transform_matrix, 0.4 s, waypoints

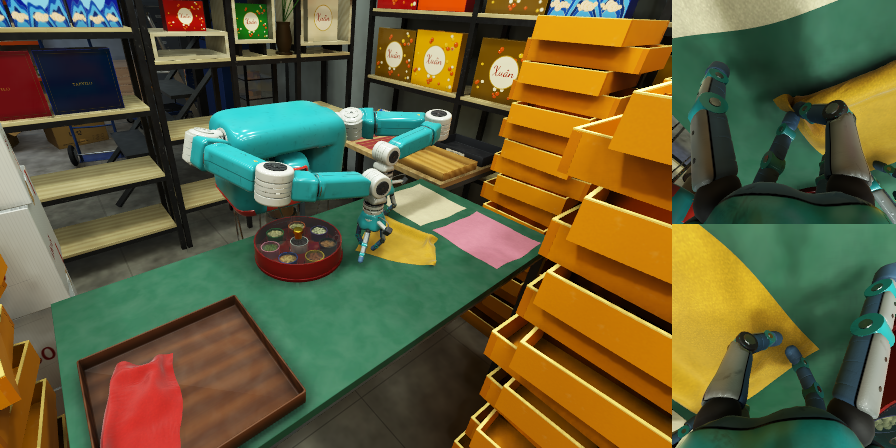R 431 79 13, 0 0 -100, -83 -56 0, 9, tips 0 -12 123, 96 0 108, 0 11 123, -93 0 112. L 305 231 32, -1 1 -100, 85 53 0, 0, tips 0 22 122, 75 0 122, 0 13 118, -83 0 119. Base. Camera 1097 -560 648, -68 52 -52, 59 81 4
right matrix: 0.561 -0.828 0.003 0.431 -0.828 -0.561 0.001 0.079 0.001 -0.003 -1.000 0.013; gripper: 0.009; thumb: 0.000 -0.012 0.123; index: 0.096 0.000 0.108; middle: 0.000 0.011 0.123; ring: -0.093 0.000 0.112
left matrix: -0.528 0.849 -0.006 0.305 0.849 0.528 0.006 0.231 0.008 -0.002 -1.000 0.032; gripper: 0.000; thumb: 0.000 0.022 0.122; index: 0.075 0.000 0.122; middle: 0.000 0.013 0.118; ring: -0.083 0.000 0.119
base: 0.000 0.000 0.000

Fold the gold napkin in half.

right matrix: 0.562 -0.827 -0.001 0.430 -0.827 -0.562 -0.002 0.078 0.001 0.002 -1.000 0.011; gripper: 0.000; thumb: 0.000 -0.009 0.123; middle: 0.000 0.003 0.123; ring: -0.096 0.000 0.108
left thumb: 0.000 -0.002 0.108; index: 0.076 0.000 0.122; middle: 0.000 0.040 0.090; ring: -0.085 0.000 0.118
